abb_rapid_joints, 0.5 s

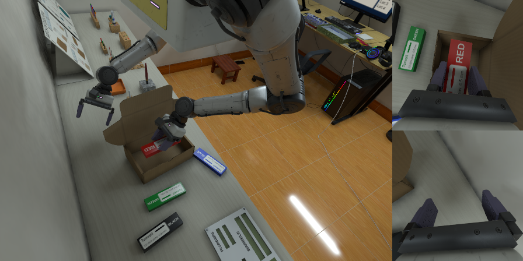R joints -37 10 -6 111 38 -35 102, 242 -178 907, 59 42 -69, 78 -50 37, 94. L joints -45 9 -43 101 106 45 79, 76 42 887, 67 0 -74, 0 -100 -1, 45. Torso joints 605. Base. Camera 318 484 1539, -46 -48 -75, -80 58 12
T_ROB_R: MoveAbsJ [-37.3,9.8,-5.8,111.3,38.1,-34.7,101.8], vmax, fine, tool0;
T_ROB_R: g_MoveTo 94.0;
T_ROB_L: MoveAbsJ [-44.8,8.6,-43.5,101.4,106.3,45.4,78.7], vmax, fine, tool0;
T_ROB_L: g_MoveTo 44.7;
Set_torso [605.5];
Set_base [0.0,0.0,0.0];

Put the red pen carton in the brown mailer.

T_ROB_R: MoveAbsJ [-37.3,9.9,-5.7,111.3,38.2,-34.7,101.8], vmax, fine, tool0;
T_ROB_L: MoveAbsJ [-44.1,6.5,-43.8,100.2,105.9,46.1,78.4], vmax, fine, tool0;
T_ROB_L: g_MoveTo 36.6;
Set_base [0.0,-0.1,0.0];
